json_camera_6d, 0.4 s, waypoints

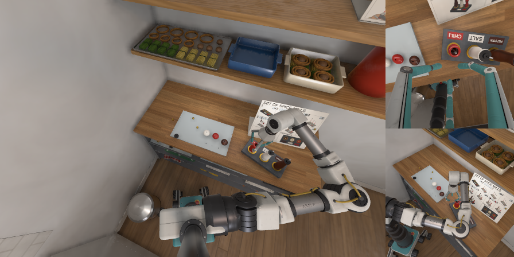R 397 107 883, 1 48 88, 43 79 -44, 49, tips 0 -31 199, 26 16 199, -27 15 199. Base. Camera 1011, -1 -49 -87
{"arm": {"position": [0.397, 0.107, 0.883], "rotation": [0.901, -0.386, 0.200, 0.435, 0.786, -0.440], "gripper": 0.049, "thumb": [0.000, -0.031, 0.199], "index": [0.026, 0.016, 0.199], "middle": [-0.027, 0.015, 0.199]}, "base": [0.000, 0.000, 0.000]}

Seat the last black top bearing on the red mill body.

{"arm": {"position": [0.246, 0.103, 0.964], "rotation": [0.943, -0.293, 0.156, 0.332, 0.825, -0.457], "gripper": 0.049, "thumb": [0.000, -0.031, 0.199], "index": [0.026, 0.016, 0.199], "middle": [-0.026, 0.016, 0.199]}, "base": [0.000, 0.000, 0.000]}
